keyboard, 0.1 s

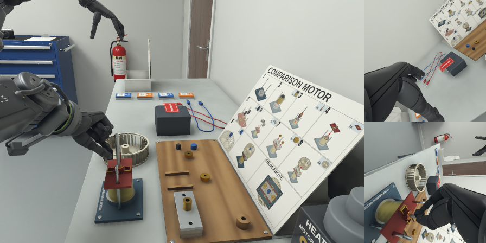R -149 283 478, 61 79 9, -15 0 99, 2, tips 13 28 104, 14 47 106, 5 38 53, -9 36 47, -18 35 43. L -263 97 952, 0 100 0, -99 0 -16, 81, tips 13 10 103, 18 -89 104, 3 -90 105, -11 -90 102, -24 -88 86. Base. Camera 1266, 1 40 92, 100 -4 0

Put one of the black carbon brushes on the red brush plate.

R> f6 x2
